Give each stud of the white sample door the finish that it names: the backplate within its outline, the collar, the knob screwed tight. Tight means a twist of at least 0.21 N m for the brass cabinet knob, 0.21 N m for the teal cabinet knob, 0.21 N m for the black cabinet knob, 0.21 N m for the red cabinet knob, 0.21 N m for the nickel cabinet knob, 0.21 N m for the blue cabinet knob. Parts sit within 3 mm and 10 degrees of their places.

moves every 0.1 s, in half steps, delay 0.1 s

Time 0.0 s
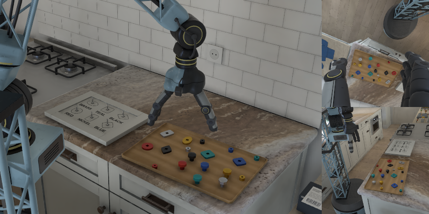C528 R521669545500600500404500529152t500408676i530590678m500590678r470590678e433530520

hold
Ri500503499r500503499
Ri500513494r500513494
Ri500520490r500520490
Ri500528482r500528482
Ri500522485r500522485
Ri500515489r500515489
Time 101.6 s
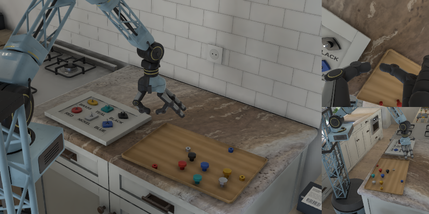C528 R504732665505600499599495485020t500477658i530625657m500521660r470624657e438580617

R614500432500506500500
R614500432499506499500
R617500432499508499500
R615500431500508500500
R615500431501506499500
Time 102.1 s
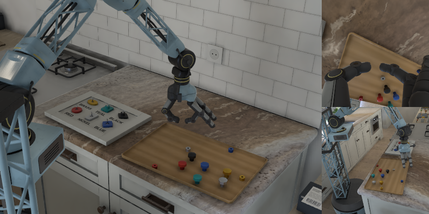C528 R533732647505600498598495479020t500477658i530625657m500521660r470624657e457585609

R615498431501506499500
R614500432500508500500
R612500434500508500500
R603504438500506497500
R587508448500504497500
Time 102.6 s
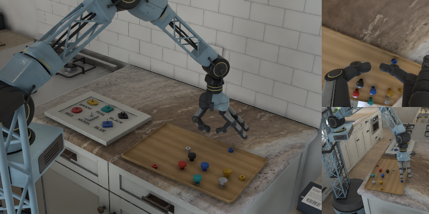C528 R563732630504600498596496473020t500477658i530625657m500521660r470624657e476593600

R556516465
R532524481500502500500
R513522493
R504514499
hold
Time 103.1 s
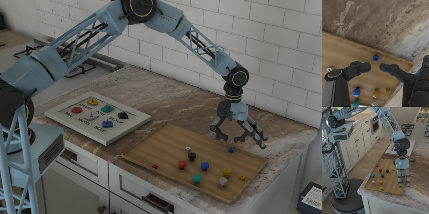C528 R574736624504600498596495471020t500477658i530625657m500521660r470624657e482600597

hold
hold
hold
hold
R500504500
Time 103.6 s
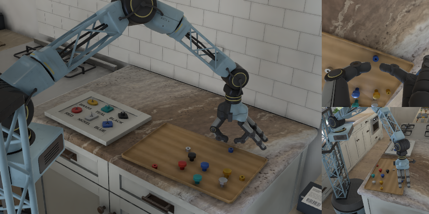C528 R574737624505600498596495471020t500477658i530625657m500521660r470624657e482600597

R503508500
R503520500
R503528500
R501534501
R501532501
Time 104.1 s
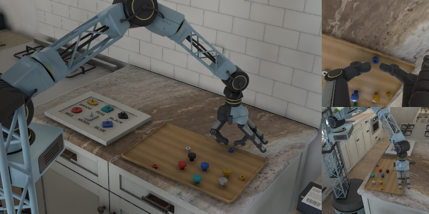C528 R575741624505600498596495471020t500477658i530625657m500521660r470624657e484604598

R500524500
R501512499
R501504499
hold
hold
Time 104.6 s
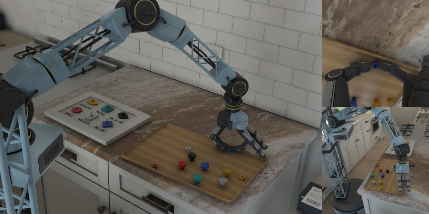C528 R575746624505600498596495471020t500477658i530625657m500521660r470624657e485606598

hold
Rt500502500m500498500
Rt500505500m500495500
hold
Rt500504500m500495500
Rt500499500m500499499
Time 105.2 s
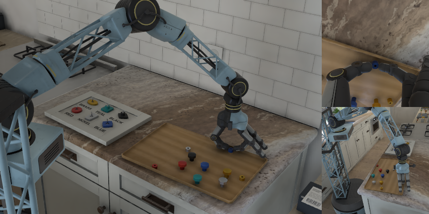C528 R575746624505600498596495471013t500481658i530625657m500517661r470624657e485606598

Rt500500499i500496504m500496498r500496504
Ri500493506r500493506
R499494501t500502499i500493506r500493506
R499486501i500493506r500493506
R500476500i500493505m500497499r500492506
